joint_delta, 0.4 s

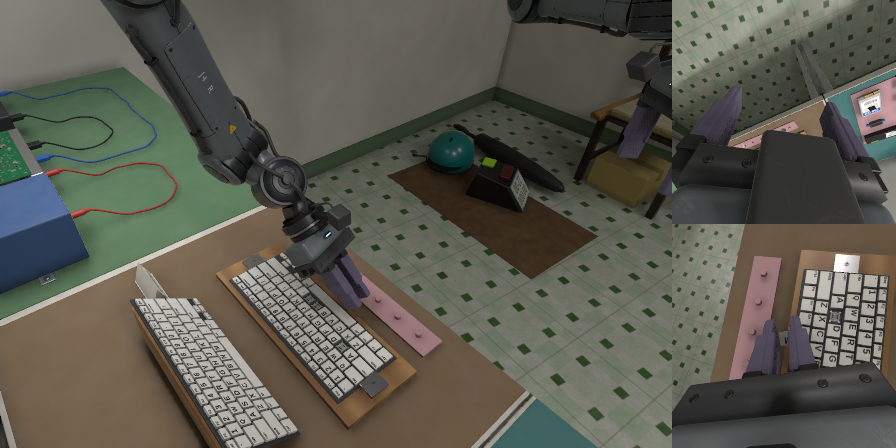R joints 26 57 -122 90 47 -20 -112, 254 -328 40, 63 20 -75, 31 -95 1, 15. L joints 14 -8 -29 91 19 -104 63, 462 9 248, 1 -10 -100, 77 -63 7, 94. Torso joints 674. Base. Camera 595 -657 569, -59 50 -63, 63 77 2

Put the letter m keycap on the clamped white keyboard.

R513541493476438659418496 L500500499501500499500500 B500500500
